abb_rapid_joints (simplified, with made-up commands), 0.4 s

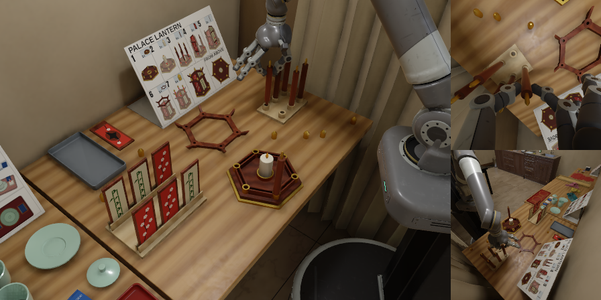R joints 31 36 -20 92 -2 64 -94, 482 -419 183, 1 0 -100, 93 35 1, 16, tips 0 -20 176, 30 111 168, 0 19 178, -30 111 168. Torso joints 756. Base. Camera 457 806 969, 10 -71 -69, -99 -16 2
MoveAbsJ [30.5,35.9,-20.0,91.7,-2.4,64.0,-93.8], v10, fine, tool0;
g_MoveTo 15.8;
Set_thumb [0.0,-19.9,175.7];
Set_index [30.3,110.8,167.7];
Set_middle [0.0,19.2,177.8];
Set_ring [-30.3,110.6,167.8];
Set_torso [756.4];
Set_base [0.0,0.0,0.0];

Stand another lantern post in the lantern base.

MoveAbsJ [23.9,28.1,-20.0,99.4,-5.5,63.6,-89.2], v200, fine, tool0;
g_MoveTo 1.2;
Set_thumb [0.0,-12.9,173.5];
Set_index [30.3,98.1,175.5];
Set_middle [0.0,7.3,173.5];
Set_ring [-30.3,98.1,175.4];
